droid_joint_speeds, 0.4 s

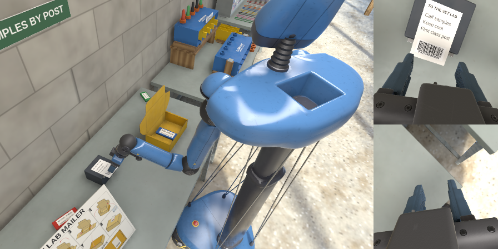R joints 3 -1 125 1 -99 -2, 488 -230 151, 42 0 -91, 0 -100 0, 40. L joints 56 3 117 6 -98 -10, 341 566 133, 30 26 -92, 70 -72 2, 71. Torso joints 704. Base. Camera -456 745 1207, 57 -43 -70, -52 -85 9

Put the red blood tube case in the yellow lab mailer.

[0.00, 0.00, 0.00, 0.00, 0.00, 0.00, 0.58, 0.27, 0.40, -0.59, -0.30, 0.17, 0.63, 0.25, 0.000, 0.000, 0.000, 0.000]
